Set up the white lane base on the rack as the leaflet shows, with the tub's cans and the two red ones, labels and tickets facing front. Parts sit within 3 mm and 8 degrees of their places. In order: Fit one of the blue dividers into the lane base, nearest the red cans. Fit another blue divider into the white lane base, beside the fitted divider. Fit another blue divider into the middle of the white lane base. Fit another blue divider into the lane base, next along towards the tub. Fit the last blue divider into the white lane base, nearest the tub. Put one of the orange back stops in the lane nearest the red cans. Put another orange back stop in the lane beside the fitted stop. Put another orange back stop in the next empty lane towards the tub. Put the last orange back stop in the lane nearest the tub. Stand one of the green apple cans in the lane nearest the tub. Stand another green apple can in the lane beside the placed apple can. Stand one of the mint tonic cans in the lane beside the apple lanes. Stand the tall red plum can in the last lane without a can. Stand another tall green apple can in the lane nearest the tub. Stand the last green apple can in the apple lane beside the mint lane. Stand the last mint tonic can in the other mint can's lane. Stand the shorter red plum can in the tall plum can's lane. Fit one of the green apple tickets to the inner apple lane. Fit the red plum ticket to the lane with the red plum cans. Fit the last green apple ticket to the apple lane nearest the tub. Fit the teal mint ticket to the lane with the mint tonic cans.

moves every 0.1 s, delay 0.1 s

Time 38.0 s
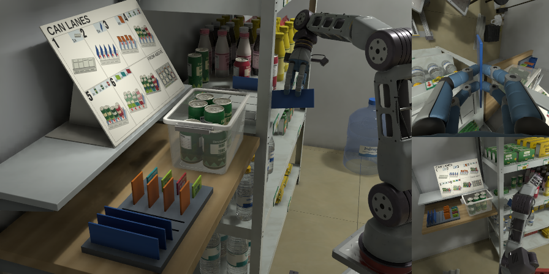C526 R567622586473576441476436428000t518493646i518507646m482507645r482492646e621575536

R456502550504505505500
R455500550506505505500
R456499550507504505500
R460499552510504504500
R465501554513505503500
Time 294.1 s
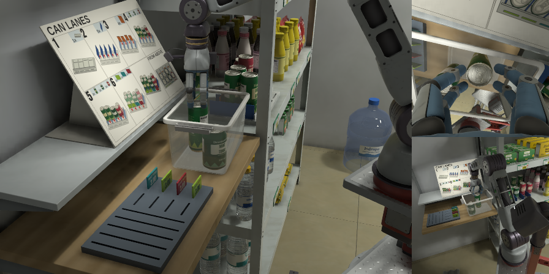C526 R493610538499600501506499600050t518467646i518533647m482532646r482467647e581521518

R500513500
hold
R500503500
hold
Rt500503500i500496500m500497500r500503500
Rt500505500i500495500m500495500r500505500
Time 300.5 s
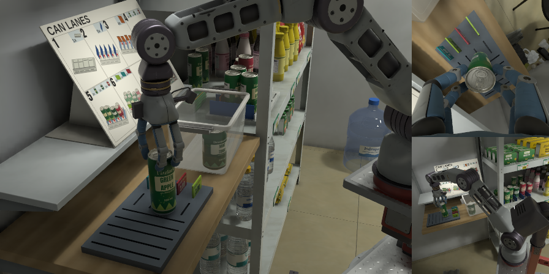C526 R473611457499600500553501415045t519470646i518530647m482529646r482470646e563537484

Rt500496500i500505500m500505500r500496500
Rt500493501i500507500m500508500r500493500
Rt499492501r500492500
Rt499497500i500503500m500503500r500496500
R500494500r500499500
R500482500t500502500i500499500
R501476502496508501500t500496500i500504500m500505500r500496500
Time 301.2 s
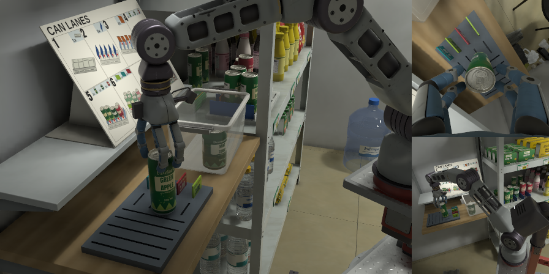C526 R473609457499600500553501415057t518463646i518536647m482536646r482464646e563537484

R501479504491521501500i500505500r500495500
R503488508486532501500
R503496509484537501500
R506501509483539501500
R506505507483539501500
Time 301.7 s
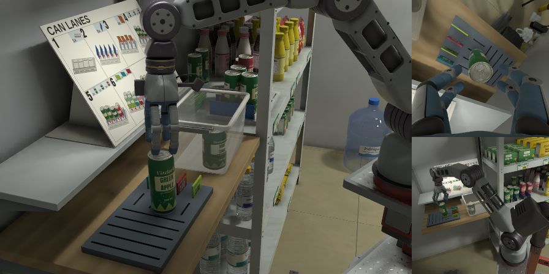C526 R474602459493598482512483402065t518459646i518541647m482540646r482459646e570528492

R508506505482539501500
R509507502482539501500
R509506499482539500500
R509504496483538500500
R508502494483538500500
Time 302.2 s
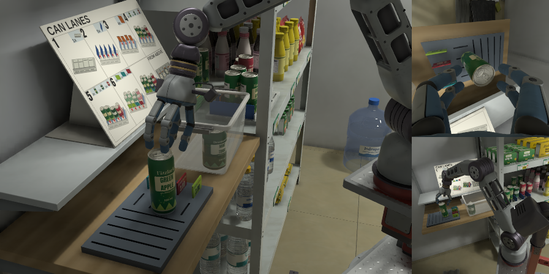C526 R477605460475590465455457421065t518459646i518541647m482541646r482459646e581520497

R509500492483539500500
R508499491482539501500
R507498492481538502500
R506498494481537503500
R506499497482536504500
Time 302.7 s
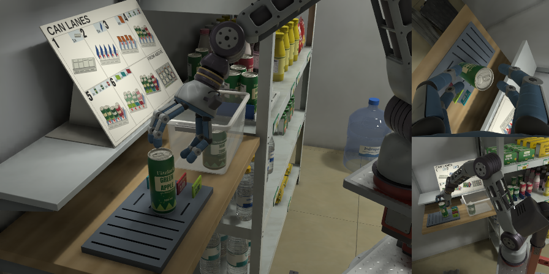C526 R480605456449578464422440482066t518459646i518541647m482541646r482459646e594514497

R505500499482535506500
R504503500481535508500
R504505501479534510500
R506507501478533510500
R506507498476531511500
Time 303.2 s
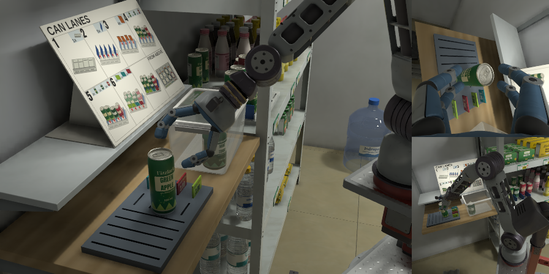C526 R482605456421558482443438554066t518459646i518541647m482541646r482459646e602512493

R507509497475531511500
R506509496474531511500
R506511494474531510500
R504512493474530510500
R501513493474530510500
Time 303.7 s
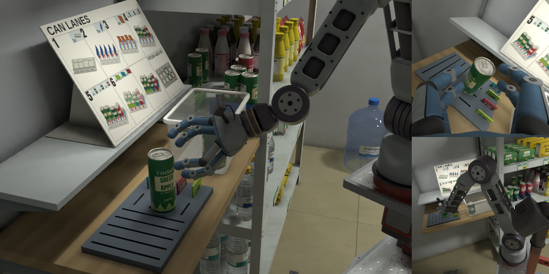C526 R484608455409541504487463592066t518459646i518541647m482541646r482459646e598515485

R497512494477527509500
R494510496482522507500
R494506498488515505500
R496503499
hold
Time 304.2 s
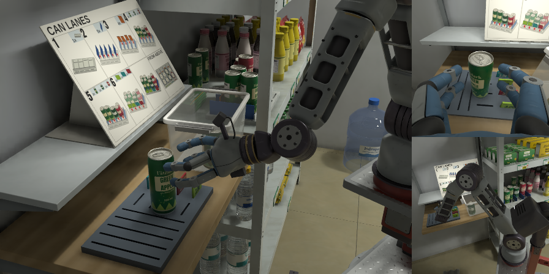C526 R483613453410534529530499595066t518459646i518541647m482541646r482459646e589522472

hold
hold
R494501503
R487503505
R484504506
R486504505
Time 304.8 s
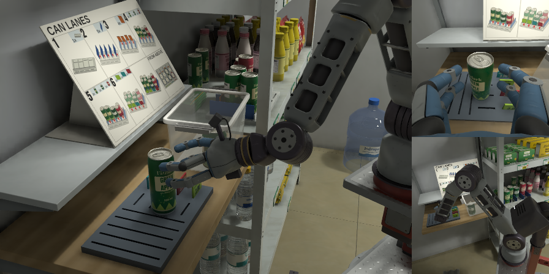C526 R480614455411533530531500595066t518459646i518541647m482541646r482459646e586523472

R487503504
R487502504
R492501503
hold
hold
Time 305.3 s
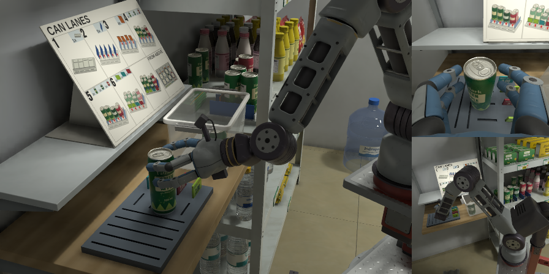C526 R474615456411533530531500595066t518459646i518541647m482541646r482459646e583525472

Rt500502500i500498500m500498500r500502500
Rt500505500i500495500m500495500r500505500
hold
Rt500505500i500495500m500495500r500505500
Rt500505500i500495500m500495500r500505500
Rt500505500i500495500m500495500r500505500
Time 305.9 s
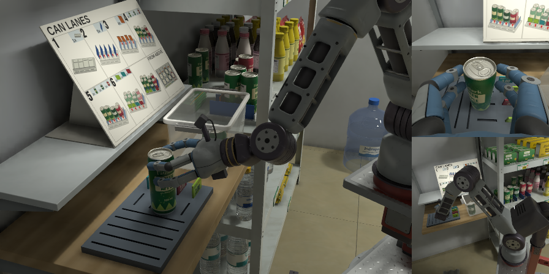C526 R474615456410533530531500595054t518465646i518535647m482535646r482464646e583525472

Rt500499500i500495500m500495500r500505500
Rt500504499i500493499m500493499r500507499
Rt500515497i500479495m500480495r500520495
Rt500524493i500468489m500468489r500533489
R500499500t500526493i500465488m500466488r500535488
R501494499t500525492m500466488
R502488499i500466488
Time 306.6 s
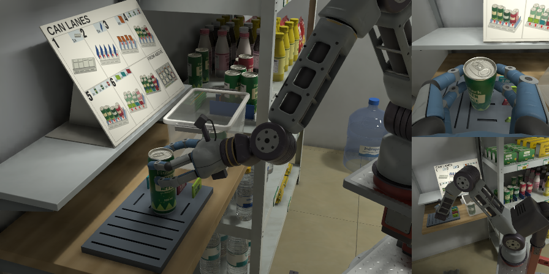C526 R474615456411534530531500595049t518467646i518532646m482532646r482467646e583525472

R502483499
R502484499
R502490499
R501496500
hold
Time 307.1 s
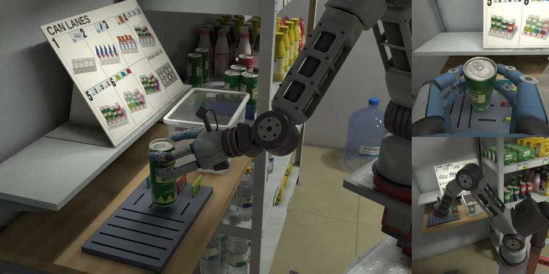C526 R475610456411533530531500595049t518468646i518532646m482532646r482467646e587522474

hold
R506489510499496501500
R512478521498491502500
R520465534497486503500
R524461539498483503500
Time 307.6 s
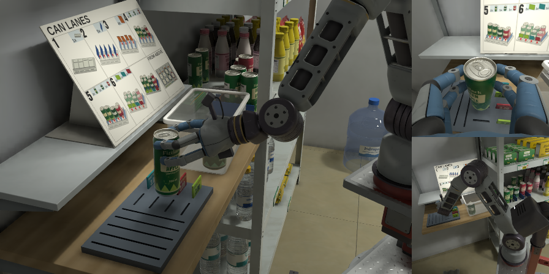C526 R479603463407532519521502598049t518468646i518532646m482532646r482467646e595516484

R528456544498482504500
R529457543498483504500
R529462541498485503500
R528467538499488503500
R527475537501490502500
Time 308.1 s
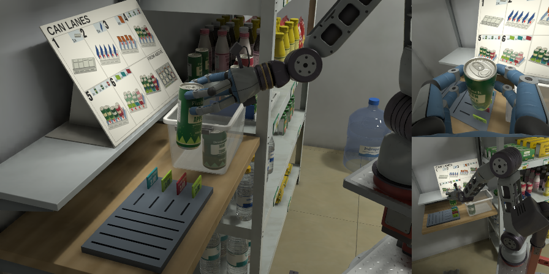C526 R492584481404527494495506600049t518468646i518532646m482532646r482467646e619507501

R527481537502491501500
R527485537502492500500
R528489538502493500500
R530493540503493499500
R532496543503493498500
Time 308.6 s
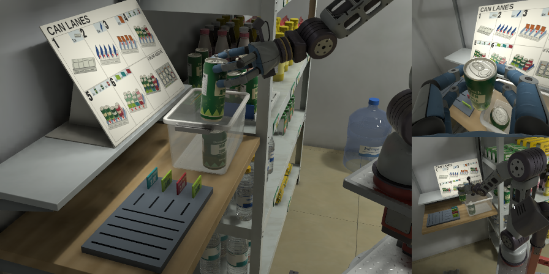C526 R507576499405526481481503598049t518468646i518532646m482532646r482467646e641506506

R535499545503493497500
R539501547503494496500
R544503547503494496500
R547503546502494495500
R548506543502495495500
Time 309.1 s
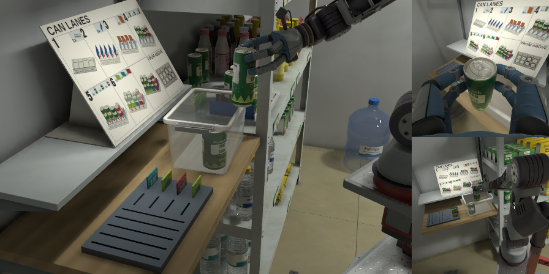C526 R530577524411534471469500595049t518468646i518532646m482532646r482468646e651508494

R549508542501496496500
R549511542501497497500
R547514544501498497500
R541517546
R535520550
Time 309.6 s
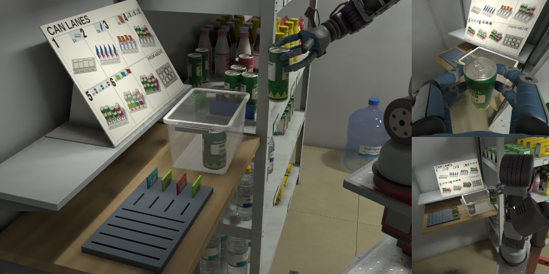C526 R552583542414539468465500594049t518468646i518532646m482532646r482467646e643507491

R526522555
R518523559
R508524561
R501525562500500501500
R493525562
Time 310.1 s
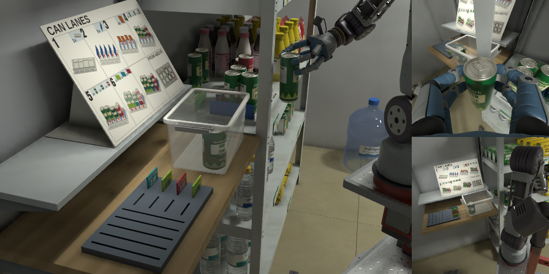C526 R563594570414539467465501593049t518468646i518532646m482532646r482468646e632506518

R488525562500500502500
R483524560
R481522555500500502500
R481517543
R484512531
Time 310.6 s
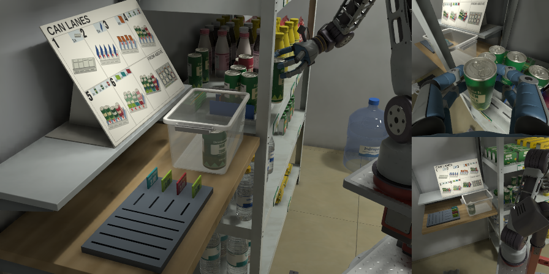C526 R557606599414537466463501593049t518468646i518532646m482532646r482468646e625516552

R490506515500501501500
R496502505
hold
hold
R491500503500500501500
R483501506
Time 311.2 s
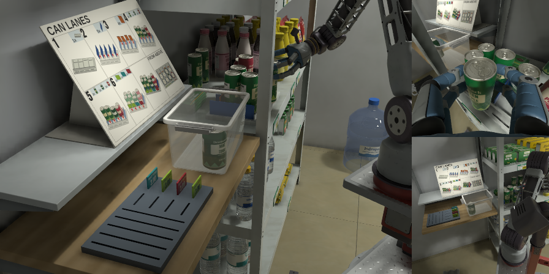C526 R553608605413536466464501593049t518468646i518532646m482532646r482467646e622521560

R477502507
R478501507
R481502506
R486503506
R491506503
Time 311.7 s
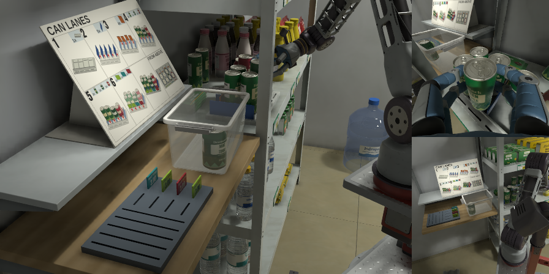C526 R543610608413536466464500593049t518468646i518532646m482532646r482468646e617524563

R495509502
R498511501
R500511500
R500510500
R500508500
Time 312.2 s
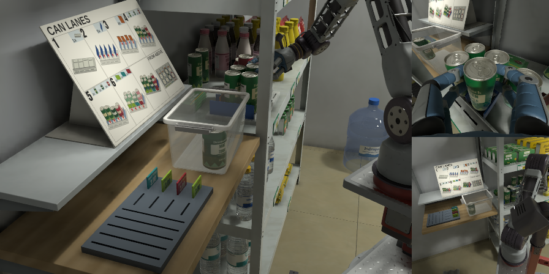C526 R541614609413536466464500593049t518468646i518532646m482532646r482468646e616527566

R500505500
hold
hold
R500501500t500518495i500473492m500474493r500526493
R500501500500499500500t500506499i500491499m500491499r500509499
Rt500499500i500500501m500500501r500500501
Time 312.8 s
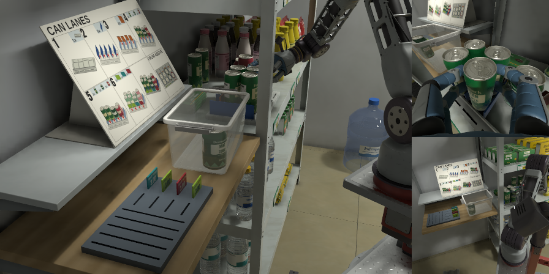C526 R541616609413535466464500593049t518468646i518533646m482532646r482467646e615527567

Ri500501500m500501500r500499500
hold
Rt500500499i500501499m500501499r500500499
Rt500498500i500503500m500502500r500498500
Rt500497500i500504500m500503500r500497500
Rt500497500r500497500
Rt500499500i500503500r500499500
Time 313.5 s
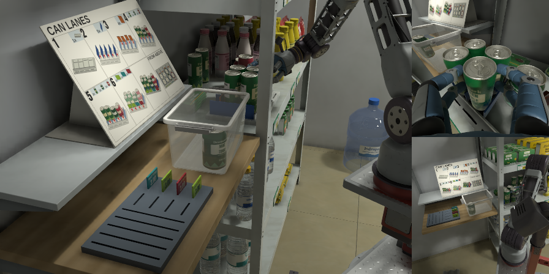C526 R541616609413535466463500593058t518463646i518537646m482537646r482463646e615527567

R501500500
R508498503i500502500
R517496507
R526493510502501499500
R530494509506503498500t500498500m500502500r500498500
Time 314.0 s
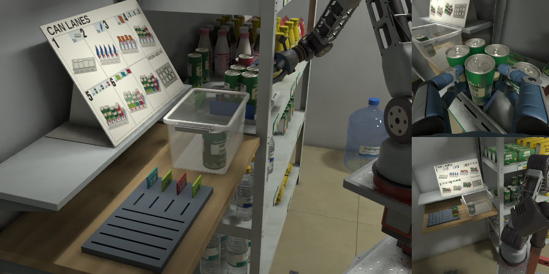C526 R546615611413535466463500593060t518463646i518539646m482537646r482463646e617527568

R527504503516506494500t500496500i500503500m500505500r500496500
R522517496525510490500
R517525489530512487500r500497500
R515528486531512486500
R510528484531511484500
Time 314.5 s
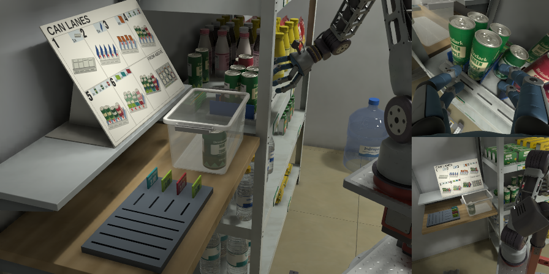C526 R557622611416555495475471592066t518459646i518542646m482542646r482459646e623519555

R508525485530510483500
R506520485527507481500
R505516486523504479500
R506511483520501477500
R508506480516497475500
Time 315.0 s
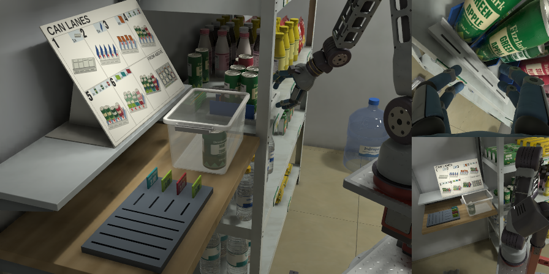C526 R562634604441572536468438572067t518459646i518542646m482542646r482459646e621510534

R509500478513495474500
R509491470511493471500
R509482459509491468500
R508476449507491470500
R506476444504492474500
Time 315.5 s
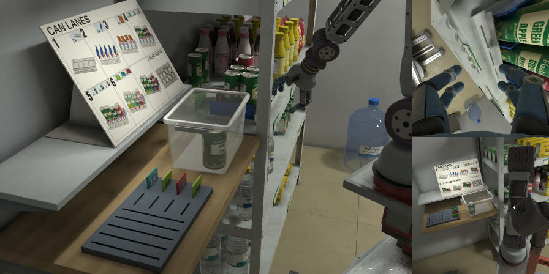C526 R567628587475586545432451555067t518459646i518542646m482542646r482459646e628506512

R505478440501494478500
R502479440499494481500
R496480441498493484500
R488481442497492486500
R478482445495490489500
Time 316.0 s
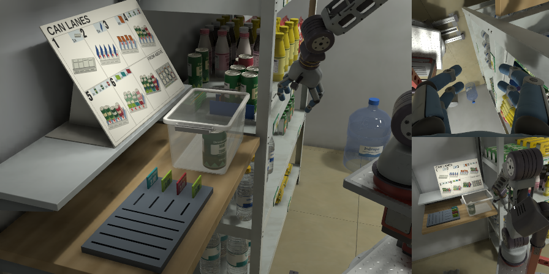C526 R568619560497590544415474546067t518459646i518542646m482542646r482459646e639506504

R469483448493489491500
R463483452491487493500
R458483455489486494500
R455481459486485495500
R452480462484483495500
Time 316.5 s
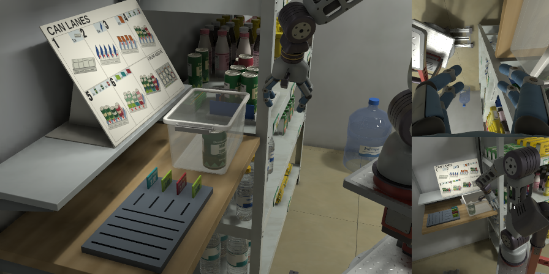C526 R552610535502595532405492529067t518459646i518542646m482542646r482459646e635506506

R449479468482480495500
R445481473480478495500
R440487480478477496500
R437493485477476496500
R436501491476475497500
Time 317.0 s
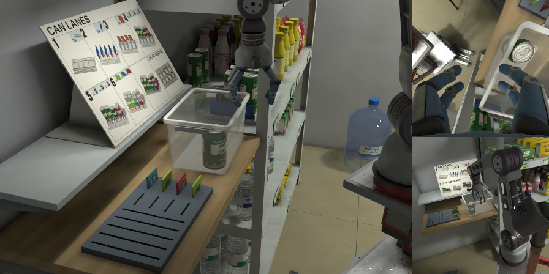C526 R527602519505600500400505493067t518459646i518542646m482542646r482459646e615508508

R438507495476475497500
R449511498479479498500
R463513500483484499500
R480509501490491500500
hold
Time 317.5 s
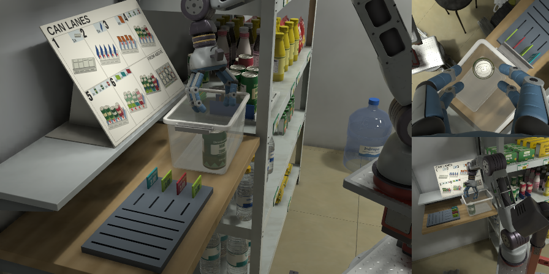C526 R502605516516594469410500456067t518459646i518542646m482542646r482459646e581521517

hold
hold
hold
R500509500
R500518500
R500523499
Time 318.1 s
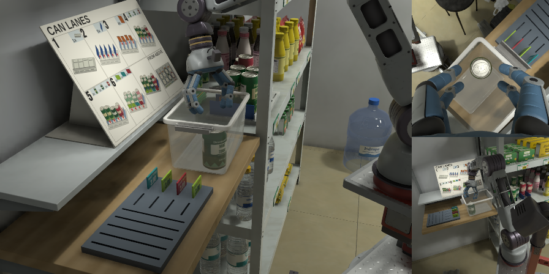C526 R502607516515594469410500455067t518459646i518542646m482542646r482459646e580521517

R500521499
R500518499
R500515500
R500514500
R500514501
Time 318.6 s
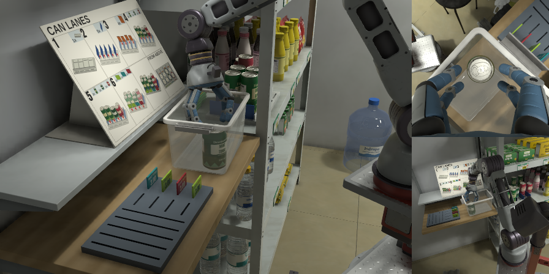C526 R502617515516594469410500455067t518459646i518542646m482542646r482459646e577523517

R500514500
R500513500
R500514500
R500513500
R500509500
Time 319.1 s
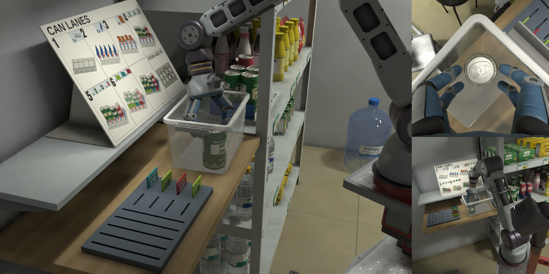C526 R502624515516594469411500455067t518459646i518542646m482542646r482459646e575525518

hold
R500500500
Rt500502500i500498500m500498500r500502500
Rt500505500i500495500m500495500r500505500
hold
Rt500505500i500495500m500495500r500505500
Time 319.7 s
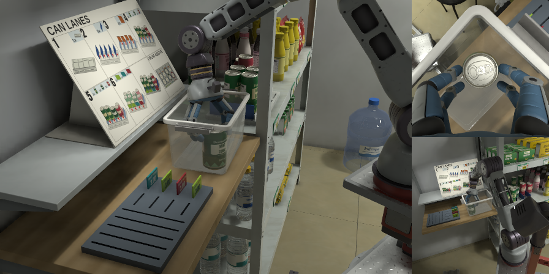C526 R502625515515594469410500455063t518461646i518540646m482540646r482461646e575525518

Rt500499500i500500501m500495500r500505500
Rm500495500r500505500
Rm500495500r500505500
Ri500500499m500495500r500505500
Rm500495500r500505500
Rm500495500r500505500
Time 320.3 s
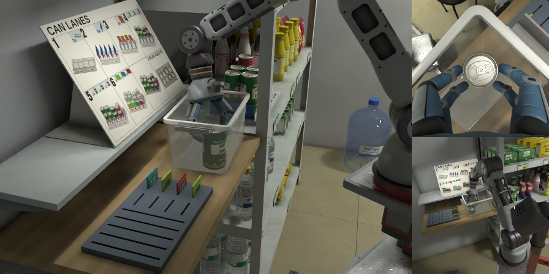C526 R502625515515594469411500455064t518461646i518541647m482532646r482469646e575525518

Rm500496500r500505500
Rm500496500r500504500
Rm500496500r500504500
Rm500496500r500504500
Rm500496500r500504500
Rm500496500r500504500
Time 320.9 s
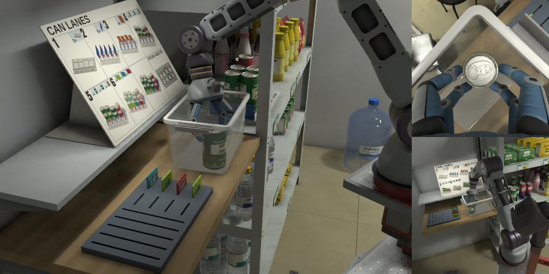C526 R502625515515594469411500455064t518461646i518541646m482524646r482477646e575525518

Rm500501500r500504500
Rt500504500i500494500m500495499r500505499
Rt500514498i500480497m500482494r500517494
Rt500523495i500467492m500470487r500529487
R500499500t500525493i500463489m500469485r500531484
R500492500t500528492i500461487m500476489r500524488
R500482500t500527493i500462488m500484493r500517491
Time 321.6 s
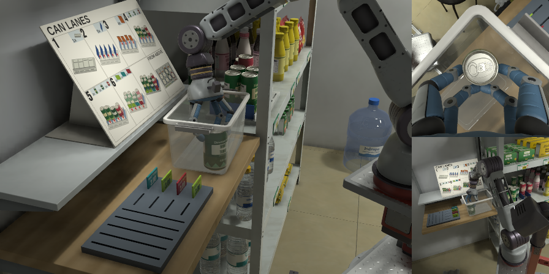C526 R502625515515594469411500455058t519464646i518538646m482505640r482495640e575525518

R500467500
R500456500
R500450500
R500449500
R500449500
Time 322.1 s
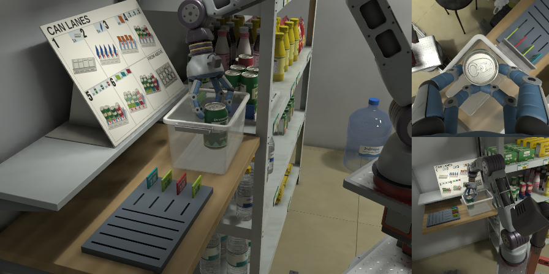C526 R502604515515594469410500455058t519464646i518538646m482505641r482495641e581521517

R500450500
R500457500
R500467500
R499481500
hold
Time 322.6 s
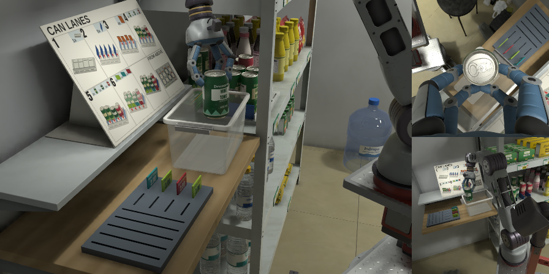C526 R502585515515594469410500456058t519464646i518538646m482505641r482495641e584519516

R500499500
hold
hold
R494497487499498500500
R487496473499496500500
R479497456499494500500
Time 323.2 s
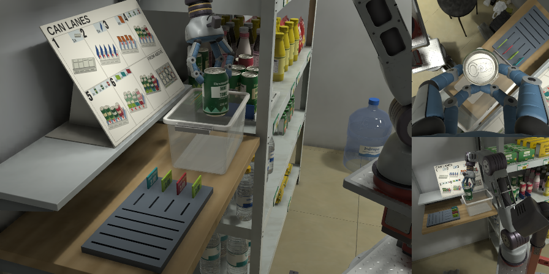C526 R500585512516594469411500454058t519464646i518538646m482505641r482495641e582520515

R476500449499493500500t499526493i501461488r500518491
R473509444499492500500i501461488
R472518447499492501500i501461488
R471529451500491500500i501461488m500484491
R472535455500491500500i501461488
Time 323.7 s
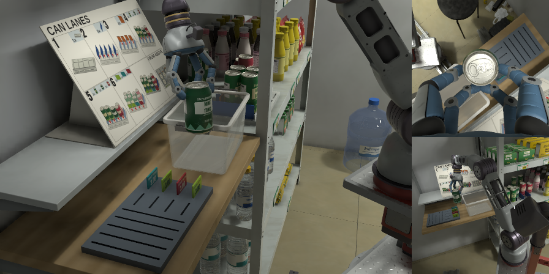C526 R487589487519594470418499443058t518464646i518538646m482505641r482495642e567529505

R472540457500491500500i501461488
R472539459499491501500i501461488
R472540459500491500500i501461488
R474540462500491500500i501461488
R482537472500493500500i501461488
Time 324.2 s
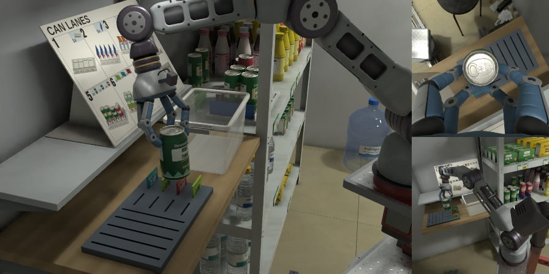C526 R474607468524594474427500431058t518464646i518538646m482505641r482495642e553545496

R489532485499496500500i501461488
R496523495499498500500i501461488
R498515499i501461488
R501506501i502461488
Ri502461488
